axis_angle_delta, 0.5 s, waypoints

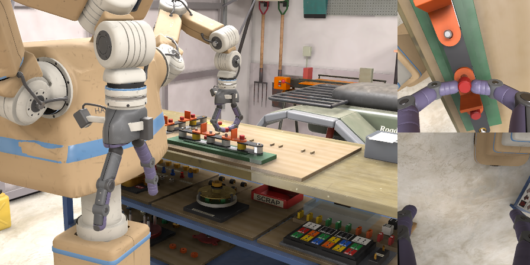R 309 -355 188, 0 0 -100, 0 100 0, 126, tips 0 -74 146, 0 74 147. L 124 533 81, 0 0 -100, 50 87 0, 12, tips 0 16 130, 0 -13 130. Base. Camera 692 -953 469, -40 89 -24, 91 41 1

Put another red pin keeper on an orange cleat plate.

right position: 0.0 0.0 0.0; rotation: 0.60 -0.80 0.04 0.1
left position: 0.0 0.0 -1.4; gripper: 0.0; thumb: 0.0 -0.4 -0.2; index: 0.0 0.7 -0.4
base: 0.0 0.0 0.0
